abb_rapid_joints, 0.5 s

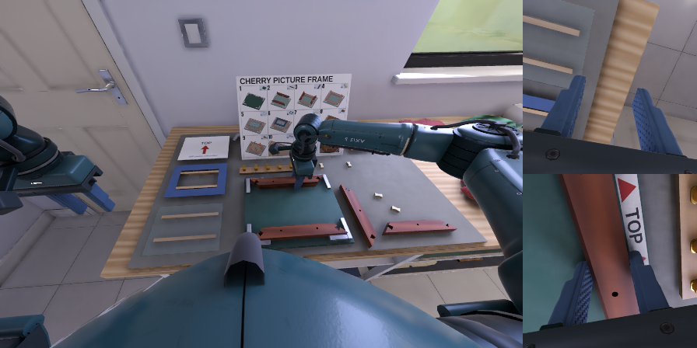R joints 80 35 -95 93 -99 80 -32, 483 -151 861, 1 0 -100, 100 1 1, 35. L joints 100 83 -91 129 -84 96 -132, 327 333 1004, 0 0 -100, -4 100 0, 46. Torso joints 394. Base. Head -4 48. Camera 108 -5 1321, 67 -5 -74, -7 -100 0
T_ROB_R: MoveAbsJ [80.4,35.3,-94.9,92.8,-98.9,79.9,-31.8], vmax, fine, tool0;
T_ROB_R: g_MoveTo 35.2;
T_ROB_L: MoveAbsJ [99.7,82.9,-91.0,128.8,-83.6,96.2,-131.6], vmax, fine, tool0;
T_ROB_L: g_MoveTo 46.2;
Set_torso [394.2];
Set_base [0.0,0.0,0.0];
Set_head [-3.9,47.8];

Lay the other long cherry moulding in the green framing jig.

T_ROB_R: MoveAbsJ [80.4,35.3,-94.9,92.7,-98.8,79.8,-31.9], vmax, fine, tool0;
T_ROB_R: g_MoveTo 45.2;
Set_base [-0.2,-0.1,0.0];
